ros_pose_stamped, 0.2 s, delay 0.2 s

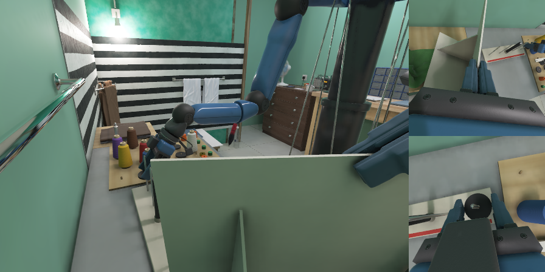R 624 -402 93, 56 -25 -79, -41 -91 0, 53. L 710 133 353, 41 -60 -69, -70 -69 18, 7. Base. Camera 937 132 443, -70 -62 -36, -67 74 2
right_pose: {position: {x: 0.6241, y: -0.4024, z: 0.0931}, orientation: {x: 0.926, y: -0.196, z: 0.316, w: 0.068}}
right_gripper: {position: 0.0531}
left_pose: {position: {x: 0.7098, y: 0.1330, z: 0.3535}, orientation: {x: 0.860, y: -0.322, z: 0.324, w: 0.228}}
left_gripper: {position: 0.0070}
base: {forward: 0.0000, left: 0.0000, turn_left: 0.000}

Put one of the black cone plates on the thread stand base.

right_pose: {position: {x: 0.6240, y: -0.4026, z: 0.0424}, orientation: {x: 0.926, y: -0.196, z: 0.317, w: 0.068}}
right_gripper: {position: 0.0431}
left_pose: {position: {x: 0.7097, y: 0.1327, z: 0.3542}, orientation: {x: 0.860, y: -0.322, z: 0.324, w: 0.228}}
left_gripper: {position: 0.0000}
